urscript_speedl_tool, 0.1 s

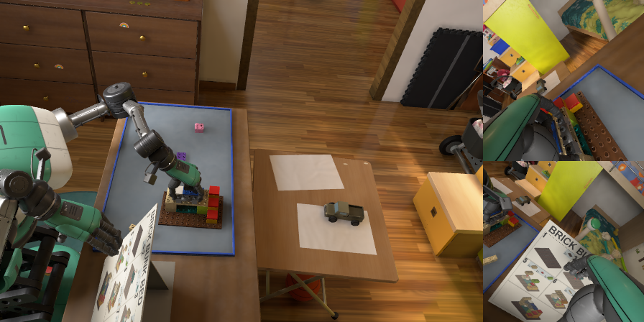R -241 788 504, 0 100 0, 100 0 3, 96, tips 15 -12 123, 21 106 124, 4 106 125, -13 107 122, -28 104 102. L -53 966 783, 1 100 0, -100 1 2, 38, tips 15 -11 124, 15 -83 125, 6 -45 63, -10 -43 56, -22 -42 51. Base. Camera 1821, 8 71 70, 99 -11 0

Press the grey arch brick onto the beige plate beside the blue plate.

speedl(in_tool([0.000, 0.000, 0.000, 0.00, 0.00, 0.00]), a=5) # right
rq_move(0) # right
set_thumb([0.000, 0.000, 0.000]) # right
set_index([0.000, 0.000, 0.000]) # right
set_middle([0.000, 0.000, 0.000]) # right
set_ring([0.000, 0.000, 0.000]) # right
set_little([0.000, 0.000, 0.000]) # right
speedl(in_tool([-0.001, 0.004, -0.008, 0.00, 0.00, 0.00]), a=5) # left
rq_move(194) # left
set_thumb([0.000, 0.000, 0.000]) # left
set_index([0.000, 0.000, 0.000]) # left
set_middle([0.000, 0.000, 0.000]) # left
set_ring([0.000, 0.000, 0.000]) # left
set_little([0.000, 0.000, 0.000]) # left
set_base([0.000, 0.000, 0.00])
